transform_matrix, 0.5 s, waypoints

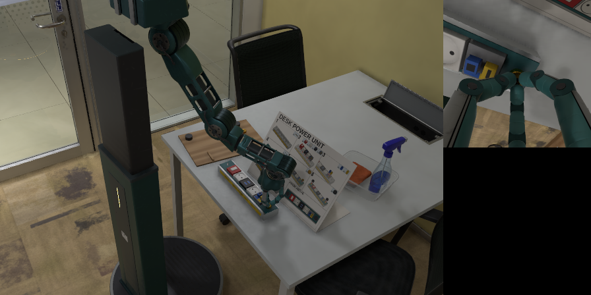R 290 -315 69, 1 -2 -100, -21 -98 1, 6, tips 0 -10 153, 10 6 153, -10 6 153. Base. Camera -669 -1160 1323, 51 60 -62, 78 -63 2
matrix: 0.978 -0.208 0.009 0.290 -0.208 -0.978 -0.015 -0.315 0.012 0.013 -1.000 0.069; gripper: 0.006; thumb: 0.000 -0.010 0.153; index: 0.010 0.006 0.153; middle: -0.010 0.006 0.153
base: 0.000 0.000 0.000

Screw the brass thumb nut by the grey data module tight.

matrix: 0.611 0.791 0.005 0.289 0.791 -0.611 -0.006 -0.314 -0.001 0.008 -1.000 0.064; gripper: 0.009; thumb: 0.000 -0.011 0.153; index: 0.010 0.006 0.154; middle: -0.014 0.008 0.155
